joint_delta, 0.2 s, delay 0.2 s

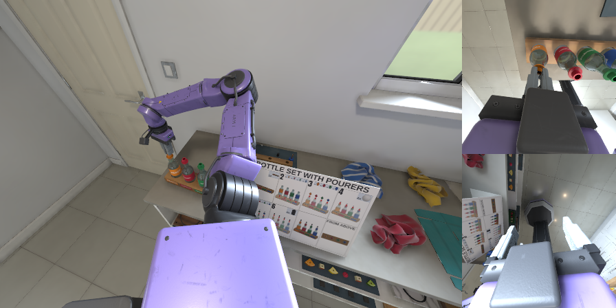R joints 143 19 59 83 103 110 -166, 483 -73 433, 0 0 -100, 0 -100 0, 94. L joints 148 60 -128 101 92 -83 -88, -184 609 203, 0 0 -100, 82 -57 0, 9. Torso joints 825. Base. Head 85 46. Camera 57 81 703, 6 69 -72, 100 -9 0

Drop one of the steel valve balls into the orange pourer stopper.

L500501501499500501500518 B500500500 E499500
